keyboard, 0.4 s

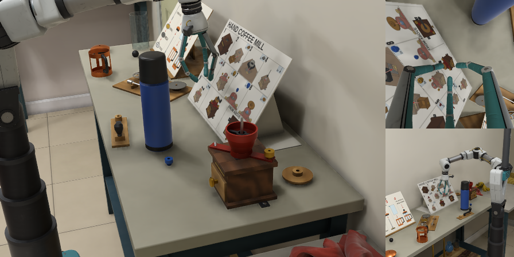R 12 573 1467, 14 99 -2, -71 11 69, 37, tips 0 -25 199, 22 12 200, -22 13 199. Base. Camera 733, -2 46 89, 100 4 0

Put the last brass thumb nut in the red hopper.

> a1 w2 x1 B 22 108 0.0
